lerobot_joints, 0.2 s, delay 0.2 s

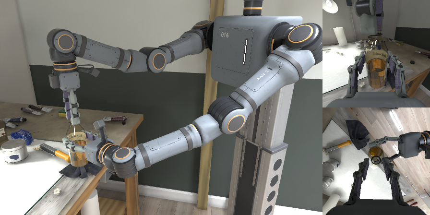R joints 70 -8 41 -3 -111 3, 672 -139 1181, 0 0 -100, -7 100 0, 40. L joints 42 -14 35 87 -59 76, 669 -140 1102, 34 -94 0, -94 -34 0, 57. Torso joints 873. Camera 812 612 1484, -49 -79 -36, -85 53 0
{"right_j1.pos": 70.1, "right_j2.pos": -8.0, "right_j3.pos": 41.1, "right_j4.pos": -3.0, "right_j5.pos": -111.3, "right_j6.pos": 2.5, "right_grip.pos": 38, "left_j1.pos": 42.1, "left_j2.pos": -14.2, "left_j3.pos": 34.7, "left_j4.pos": 86.5, "left_j5.pos": -59.0, "left_j6.pos": 75.7, "left_grip.pos": 54, "t1.pos": 873.0}

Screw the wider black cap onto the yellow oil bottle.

{"right_j1.pos": 73.2, "right_j2.pos": -6.8, "right_j3.pos": 40.9, "right_j4.pos": -2.1, "right_j5.pos": -113.5, "right_j6.pos": -0.8, "right_grip.pos": 47, "left_j1.pos": 42.0, "left_j2.pos": -14.2, "left_j3.pos": 35.0, "left_j4.pos": 86.4, "left_j5.pos": -59.0, "left_j6.pos": 75.9, "left_grip.pos": 42, "t1.pos": 873.0}
